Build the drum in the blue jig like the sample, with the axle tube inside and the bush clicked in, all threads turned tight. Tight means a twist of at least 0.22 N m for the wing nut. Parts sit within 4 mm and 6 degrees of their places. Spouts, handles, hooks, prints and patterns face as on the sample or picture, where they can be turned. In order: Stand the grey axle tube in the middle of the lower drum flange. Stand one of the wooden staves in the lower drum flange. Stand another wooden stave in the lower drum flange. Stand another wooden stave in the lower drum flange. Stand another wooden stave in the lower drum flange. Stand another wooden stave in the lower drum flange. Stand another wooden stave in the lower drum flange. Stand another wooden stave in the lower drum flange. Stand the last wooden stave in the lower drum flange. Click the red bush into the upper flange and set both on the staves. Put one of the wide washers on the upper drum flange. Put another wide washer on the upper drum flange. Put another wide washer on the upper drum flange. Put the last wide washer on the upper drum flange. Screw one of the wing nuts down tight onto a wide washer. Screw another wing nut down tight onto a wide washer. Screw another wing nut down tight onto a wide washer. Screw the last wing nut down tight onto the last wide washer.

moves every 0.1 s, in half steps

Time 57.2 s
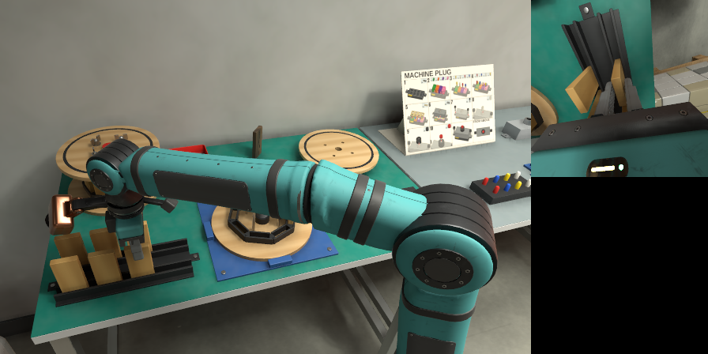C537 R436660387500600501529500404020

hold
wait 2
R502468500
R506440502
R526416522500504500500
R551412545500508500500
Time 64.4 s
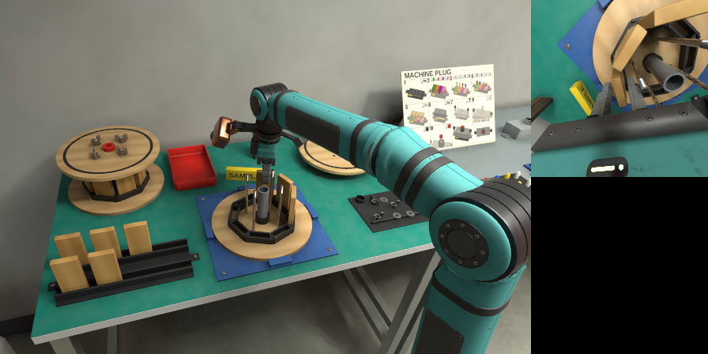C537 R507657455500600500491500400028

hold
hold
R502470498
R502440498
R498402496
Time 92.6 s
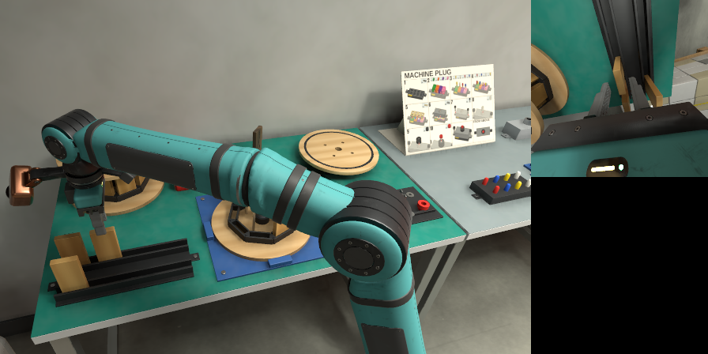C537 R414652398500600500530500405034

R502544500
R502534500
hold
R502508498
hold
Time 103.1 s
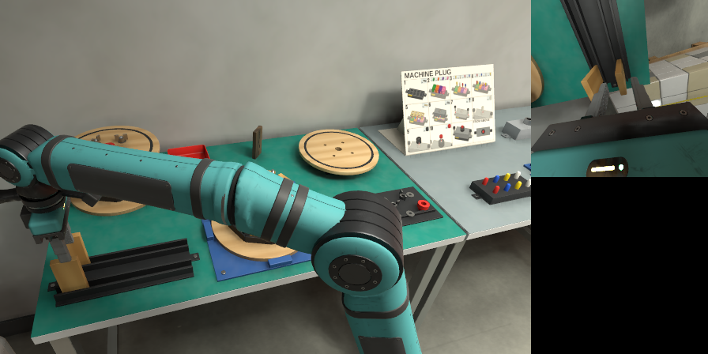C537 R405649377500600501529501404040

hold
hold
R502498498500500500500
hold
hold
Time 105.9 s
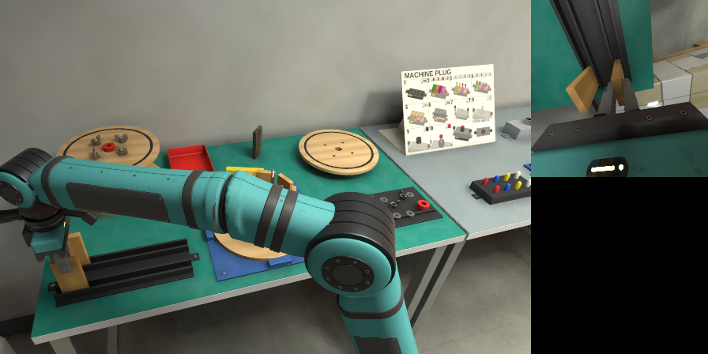C537 R402660376500600500530500405013

hold
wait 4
R502472500
R508448504
R532432520500490502500
R561434541500478502500
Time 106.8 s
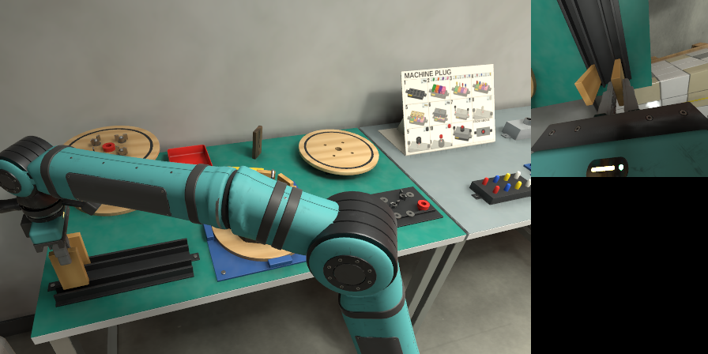C537 R404653377500600500532500405013

R589450563500466500500
R603466576500460500500
R611480580500456500500
R613486582500456500500
R615488582500456500500
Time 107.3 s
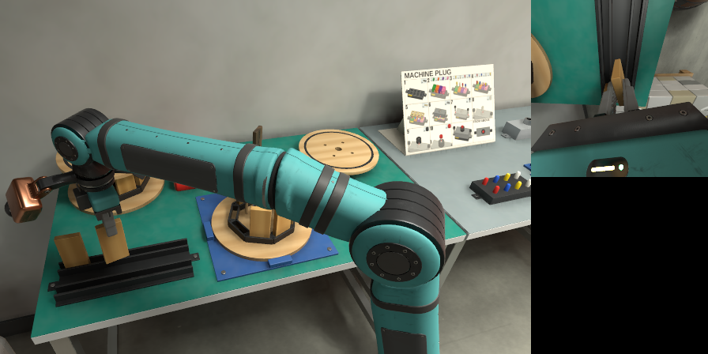C537 R424647393499600500558500418013

R615488584502456498500
R615486584502454498500
R613486584502454498500
R615486582500456500500
R613486582500456500500
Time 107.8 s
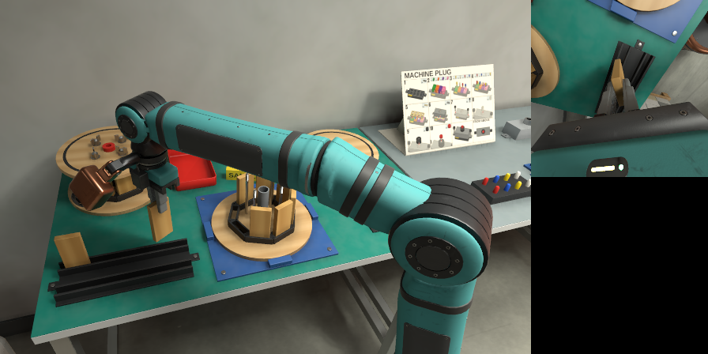C537 R447645409500600500581500441013

R615486582500456500500
R615486582500456498500
R615488584500456498500
R613488584500456498500
R613486584502456500500
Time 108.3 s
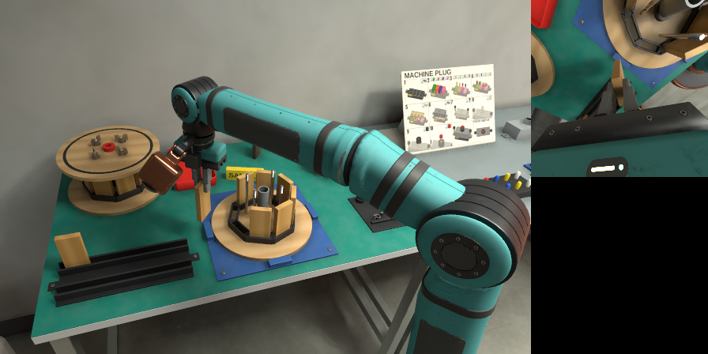C537 R470643426500600499595500469013

R611490580502456500500
R595506569502462498500
R575524553502470498500
R545538533
R524540516
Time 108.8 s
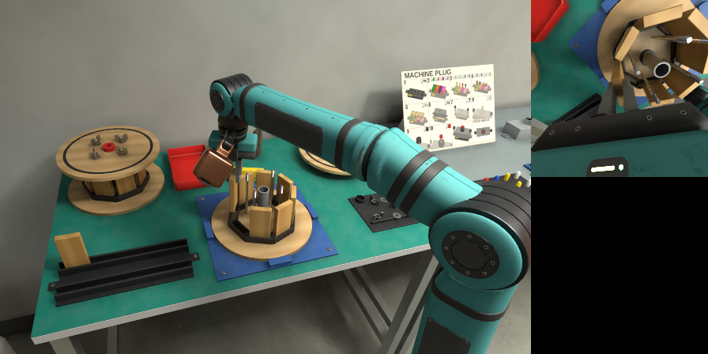C537 R486647438500600500600500491013

R508528504500498500500
hold
hold
hold
hold
hold
hold
R500498498
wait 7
R500498498
R500500498
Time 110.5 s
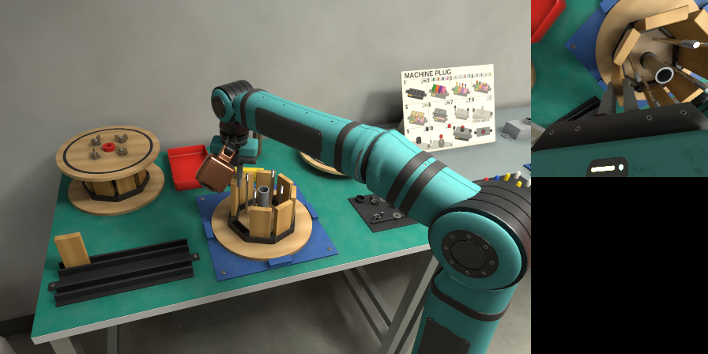C537 R486650438500600500600500491013

R500504498
R500508500
R500510500
R500512500
R502512498
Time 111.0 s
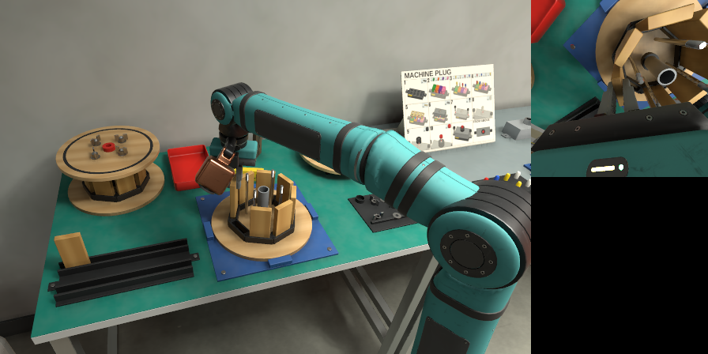C537 R486651439500600500600500491013

R502512498
R502514498
R502514498
R502514498
R502512498
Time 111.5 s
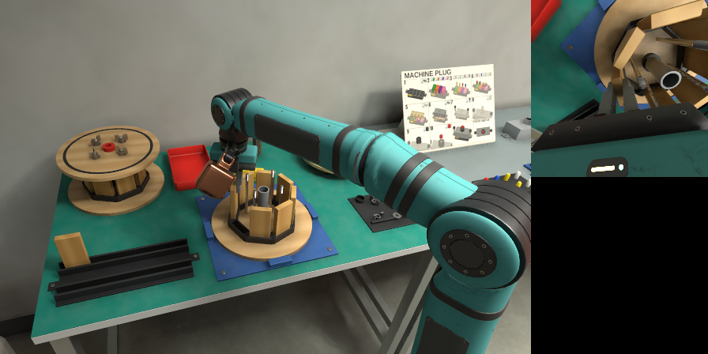C537 R486655438500600500600500491013

R502510500
R502506500
hold
hold
hold
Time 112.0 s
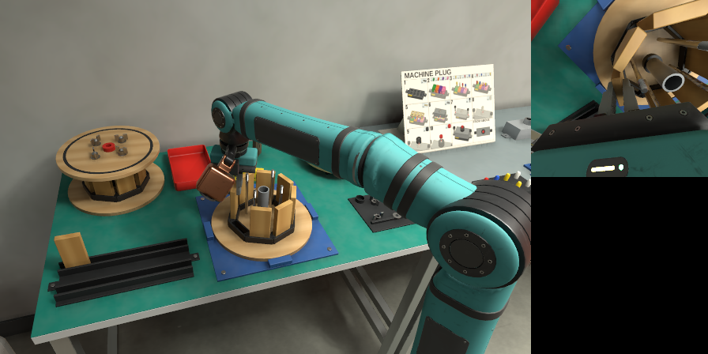C537 R486657438500600500600500491013

R502498498500500500515
hold
hold
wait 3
R500472500
R500444500
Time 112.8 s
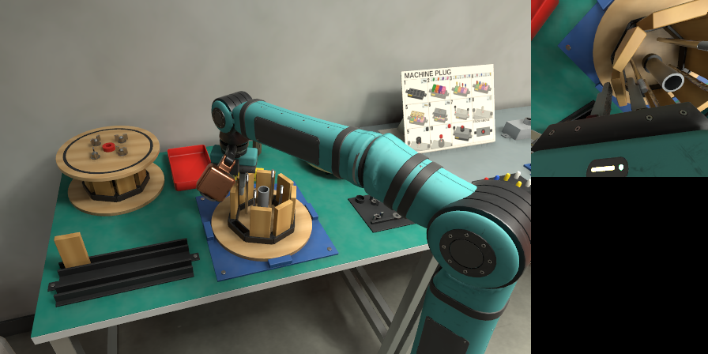C537 R486656438500600500600500491028

R498406498
R492386494502504500500
R464396479502514500500
R433422463500526500500
R403462446500536500500
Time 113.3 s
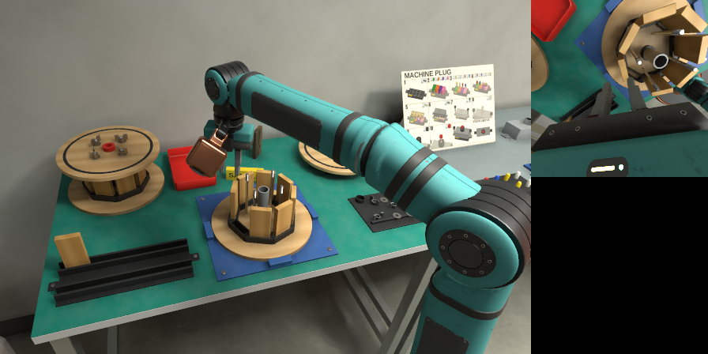C537 R481637436500600500599500485028

R387492440500542500512
R381510434500546500500
R379518434500546500500
R377520434500546502500
R377522434500546502500
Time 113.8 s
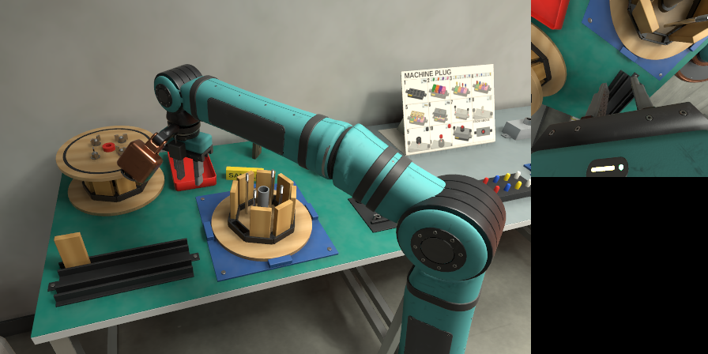C537 R458638424501600500590500456040

R377520434500548502500
R379520434500548502500
R379520434500546502500
R379520434500546502500
R379520434500546502500
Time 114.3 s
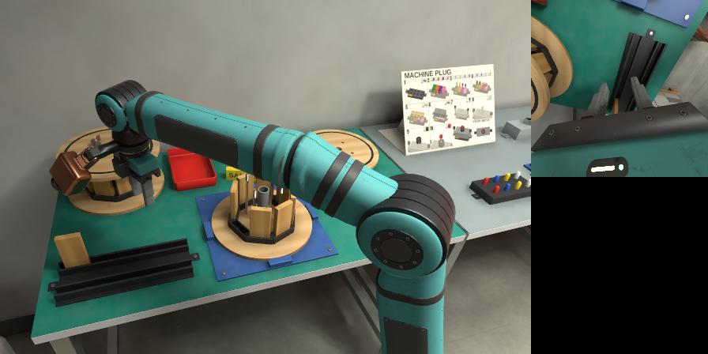C537 R433643411501600501570500429040

R379520436500546502500
R379520436500546502500
R383520438500546502500
R391518440498542502500
R405514447498536502500
